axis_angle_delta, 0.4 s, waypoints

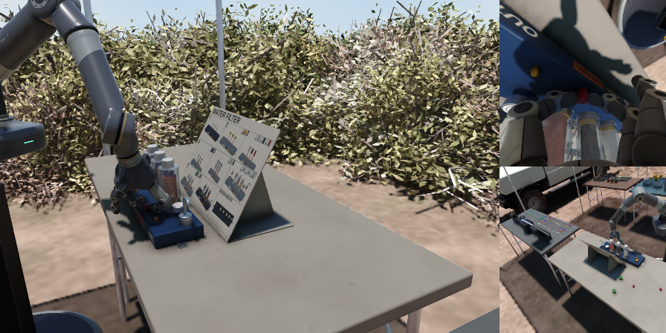R 565 146 51, -8 36 -93, -100 -7 6, 12, tips 0 -20 157, 30 94 176, 0 16 160, -30 102 174. Base. Camera 1301 -676 518, -42 85 -31, 90 43 -2

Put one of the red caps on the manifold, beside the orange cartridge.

position: 0.0 0.1 0.7; gripper: 2.1; thumb: 0.0 -0.4 0.0; index: 0.0 0.2 -0.1; middle: 0.0 0.4 -0.1; ring: 0.0 0.2 -0.1
base: 0.0 0.0 0.0
